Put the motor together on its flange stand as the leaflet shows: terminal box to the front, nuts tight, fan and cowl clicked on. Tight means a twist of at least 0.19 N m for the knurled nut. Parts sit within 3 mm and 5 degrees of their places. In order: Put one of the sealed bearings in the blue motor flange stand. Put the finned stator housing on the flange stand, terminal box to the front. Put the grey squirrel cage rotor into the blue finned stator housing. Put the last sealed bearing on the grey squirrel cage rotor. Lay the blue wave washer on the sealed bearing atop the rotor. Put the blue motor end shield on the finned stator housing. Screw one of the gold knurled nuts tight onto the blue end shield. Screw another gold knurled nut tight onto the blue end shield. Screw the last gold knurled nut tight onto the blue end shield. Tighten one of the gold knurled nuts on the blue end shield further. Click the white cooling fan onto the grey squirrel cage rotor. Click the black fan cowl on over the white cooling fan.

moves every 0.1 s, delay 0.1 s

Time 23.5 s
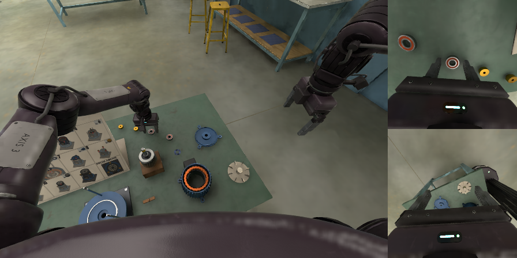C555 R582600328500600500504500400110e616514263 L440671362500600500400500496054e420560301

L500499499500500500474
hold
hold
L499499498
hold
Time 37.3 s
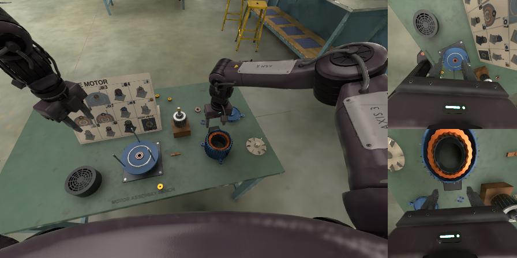C555 R524647356500600500402500480070e571543308 L409600322500600500530500595044e377521257

R501526499
R501520498
R501512499
R501506499
hold
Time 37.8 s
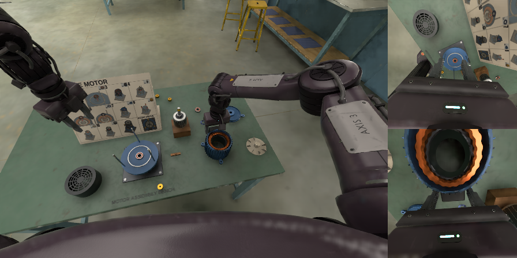C555 R525660355501600499402501480070e568551309 L409600322500600500530500595044e377521256

hold
R501499498500500501460
R501499499500501501460
R501499499500501500460
hold
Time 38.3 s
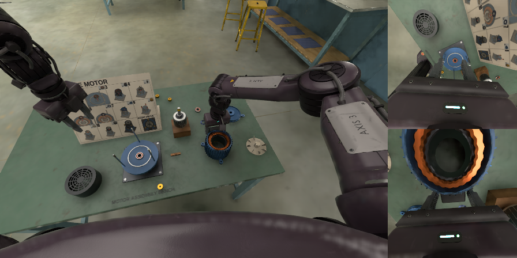C555 R525660356500600500402500481070e569552309 L409600322500600500530500595044e377521256

R501499499500500500460
R502499499500500500490
R502499499500500500490
R502499499500500500490
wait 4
R500499498500494500500
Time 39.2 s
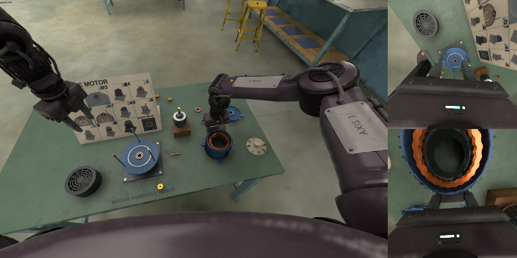C555 R524660356500600499402500481052e568552309 L409600322500600500530500595044e377521257

R497499498500489500500
R494499497500484500500
R491499496500482500500e487496502
R488499494500480500500e485495503
R486499492500480500500e485495503
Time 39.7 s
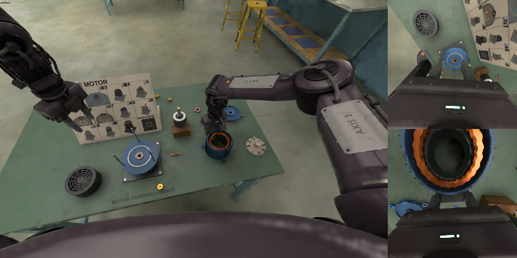C555 R521661355500600500408500461052e566551309 L409600322500600500530500595044e377521257

R485499491500479500500
R485499489500479500500e489501501
R486499488500480500500e492504501 L501498498
R487498488500481500500e492502501
R488498487500480500500
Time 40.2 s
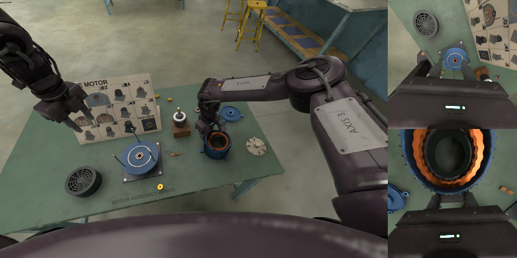C555 R514661351500600500427500431052e561550310 L409600322500600500530500595044e377521256

R489498486500480500500
R490498486500481500500
R491498486500481500500
R492498485500481501500
R492498485500482501500
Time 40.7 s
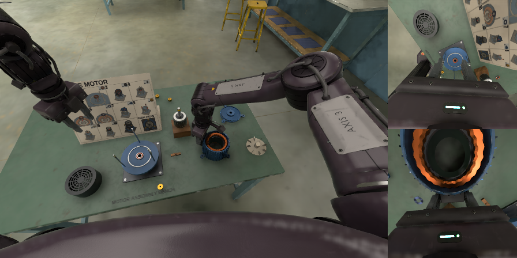C555 R508661344501600500455500411052e559548310 L409600322500600500530500595044e377521256

R493498485500482500500
R494497485500482500500e492492500
R495497483500481500500
R496497483500482500500e499498500
R497497484500482501500e503501500
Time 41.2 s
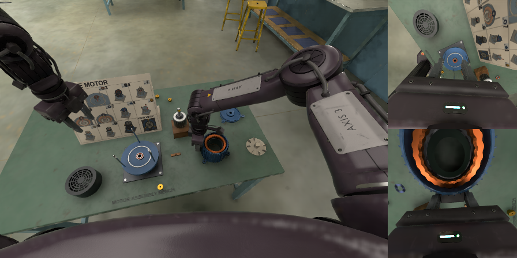C555 R504661336501600500486500401052e557545310 L409601322500600500530500595044e377521256

R497497484500482501500e503501500
R498497483500482501500e501496500
R499497483500482501500e501493500
R501497483500482501500e500492499
R502497483499483501500e500494500
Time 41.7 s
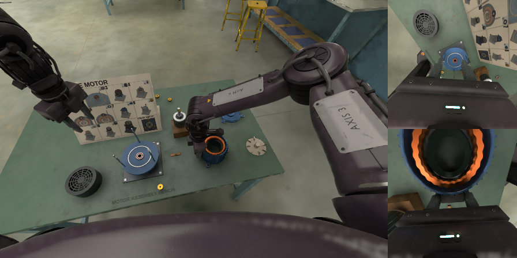C555 R503661328501600500518500402052e557543310 L409600322500600500530500595044e377521256

R504497484499483500500e504499500
R504497484500482500500e506502500
R504497484500483500500
R506497484499482500500
R507497484499482500500
